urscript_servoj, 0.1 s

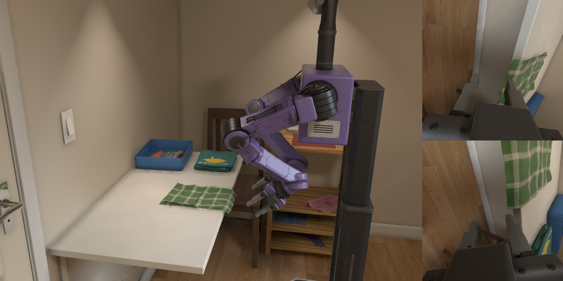R joints 62 4 39 113 -130 -126 97, 279 -40 793, 76 0 -65, 65 0 76, 43. L joints 72 6 25 122 -39 123 22, 280 121 794, 76 -1 -65, 65 0 76, 43. Torso joints 844. Base. Camera 148 1510 1526, 21 -93 -31, -98 -22 0
servoj([1.0884, 0.0684, 0.6846, 1.9798, -2.2703, -2.2060, 1.6869]) # right
rq_move(139) # right
servoj([1.2549, 0.1056, 0.4361, 2.1293, -0.6821, 2.1531, 0.3887]) # left
rq_move(137) # left
set_torso([0.844])
set_base([0.000, 0.000, 0.0000])

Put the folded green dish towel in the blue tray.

servoj([0.9826, 0.0536, 0.6532, 1.8453, -2.3250, -2.4030, 1.8058]) # right
servoj([1.1981, -0.0535, 0.3337, 1.9952, -0.8152, 2.4013, 0.3604]) # left
